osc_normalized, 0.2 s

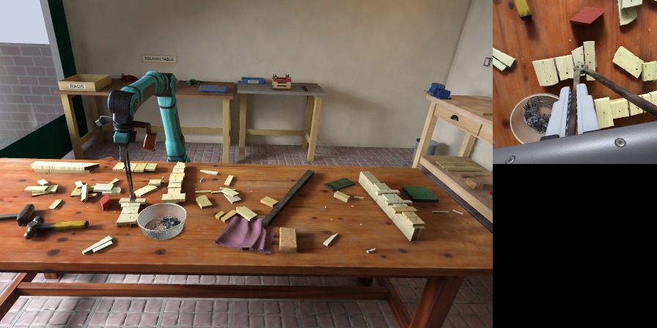R 792 -58 1029, -7 -16 -98, -99 -14 9, 7. Base. Camera 1882 379 1543, -90 3 -44, 2 100 4

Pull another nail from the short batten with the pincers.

[0.006, -0.037, -0.039, 0.000, 0.000, 0.000, 1.00, 0.000, 0.000, 0.000]
